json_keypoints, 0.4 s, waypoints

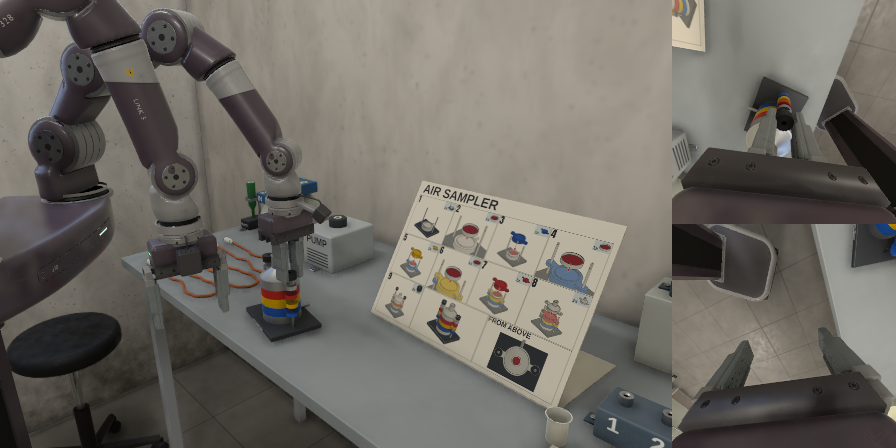R 332 -67 148, 0 0 -100, 89 46 0, 92. L 476 107 132, 0 0 -100, -76 -65 0, 24. Base. Camera 556 -794 523, 1 95 -31, 100 -2 -3
{"right": {"points": [331.8, -66.7, 268.4, 282.5, -92.0, 148.2, 381.9, -41.0, 148.6]}, "left": {"points": [475.2, 107.5, 251.6, 458.8, 92.7, 131.6, 492.2, 121.5, 131.6]}, "base": [0.0, 0.0, 0.000]}

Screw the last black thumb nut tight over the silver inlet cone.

{"right": {"points": [331.8, -66.9, 268.4, 282.5, -92.2, 148.3, 381.8, -41.2, 148.6]}, "left": {"points": [475.5, 107.1, 251.6, 456.5, 110.4, 131.6, 494.9, 102.9, 131.7]}, "base": [0.1, 0.0, 0.000]}
